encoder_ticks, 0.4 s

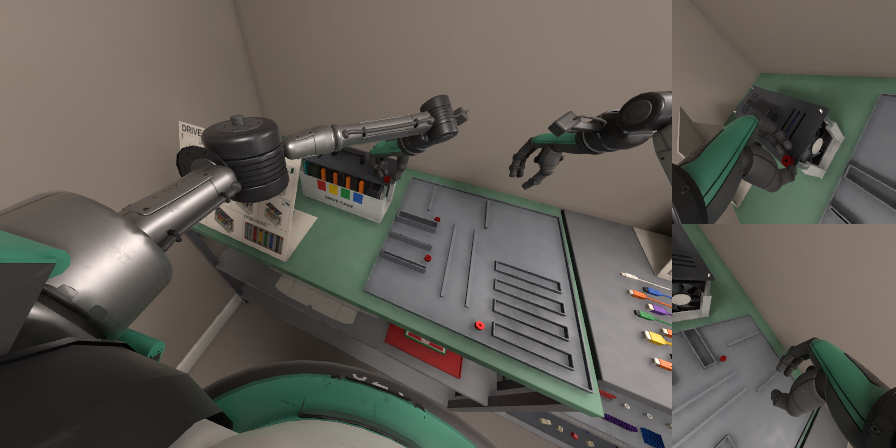R joints 52 38 -28 83 49 -79 3, 609 -275 236, 0 -1 -100, 96 27 -1, 28, tips 15 25 124, 24 68 125, 7 68 125, -10 40 66, -21 39 60. L joints 81 4 -84 59 43 -98 103, 598 29 186, 1 -1 -100, -64 -77 0, 23, tips 15 -26 124, 24 -65 125, 7 -64 125, -10 -40 66, -21 -39 59. Torso joints 367. Base. Head 17 49. Camera 86 22 570, 61 19 -77, 28 -96 -1
2635,2479,1732,2990,2606,1151,2078,28,15,25,124,24,68,125,7,68,125,-10,40,66,-21,39,60,2974,2095,1088,2725,2538,935,3221,23,15,-26,124,24,-65,125,7,-64,125,-10,-40,66,-21,-39,59,367,0,0,2048,2236,2602

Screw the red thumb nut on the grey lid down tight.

2636,2478,1732,2991,2605,1150,2079,28,15,25,124,24,67,125,7,68,126,-10,40,66,-21,39,59,2995,2034,1057,2618,2588,902,3296,17,15,-26,124,24,-58,125,6,-56,125,-10,-40,66,-21,-39,59,367,0,0,2048,2235,2600
